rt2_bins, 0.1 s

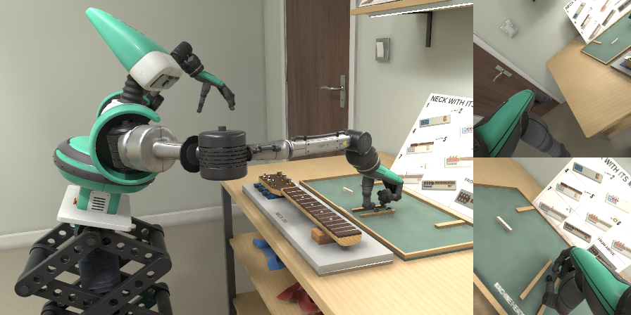R 687 -350 16, 0 0 -100, 97 26 0, 10, tips 18 29 106, 18 65 108, 6 43 74, -10 40 66, -21 39 60. L 403 230 224, 0 0 -100, -100 0 0, 96, tips 15 12 123, 21 -106 124, 4 -106 125, -13 -107 122, -28 -104 102. Base. Camera 88 -1277 432, 24 94 -25, 97 -26 -5

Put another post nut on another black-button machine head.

0 128 128 125 128 128 128 246 128 129 128 128 127 128 128 128 128 128 128 128 128 128 128 128 128 128 128 128 128 0 128 128 128 128 128 128 128 128 128 128 128 128 128 128 128 128 128 128
